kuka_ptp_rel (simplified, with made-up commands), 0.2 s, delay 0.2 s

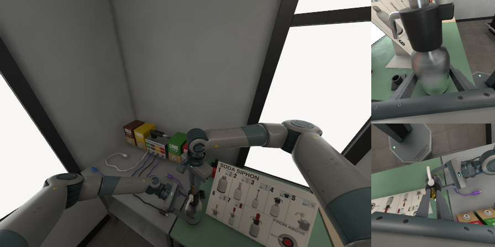R joints 89 26 -93 119 -92 87 -35, 489 -59 253, -1 0 -100, 78 62 0, 17. L joints 65 28 -108 88 -36 33 -97, 487 -64 58, -27 -83 -50, -95 31 0, 85. Torso joints 821. Base. Camera 148 -4 773, 87 -4 -49, -5 -100 0

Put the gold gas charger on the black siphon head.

R: PTP_REL {A1 -0.02, A2 -0.02, A3 0.00, A4 -0.09, A5 0.06, A6 0.01, A7 -0.07}
R: GRIP(56.7)
L: GRIP(74.5)
